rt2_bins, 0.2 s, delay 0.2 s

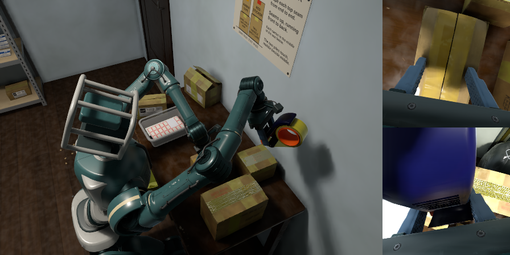R 570 -185 1124, 23 -43 -87, -87 -48 0, 58. L 431 -13 882, 32 0 -95, 0 -100 0, 63. Base. Camera 43 -683 1895, 28 63 -73, 91 -42 -2

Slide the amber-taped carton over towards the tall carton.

0 128 128 128 128 128 128 144 131 135 151 128 128 130 110 128 128 128
